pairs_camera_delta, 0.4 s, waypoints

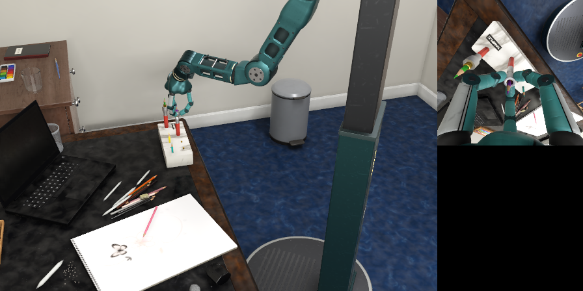R -156 -127 1983, -7 84 53, 53 48 -70, 15, tips 0 -16 150, 13 8 150, -14 8 149. Base. Camera 1145, -1 -83 -56

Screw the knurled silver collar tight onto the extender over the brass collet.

position x=-1 y=+2 z=+0 rotation rx=-0.1 ry=+0.1 rz=-0.2 grip=-15 thumb thumb_x=+0 thumb_y=+17 thumb_z=-10 index index_x=-23 index_y=-11 index_z=-15 middle middle_x=+22 middle_y=-10 middle_z=-13 | base forward=+0 left=+0 turn_left=+0.0
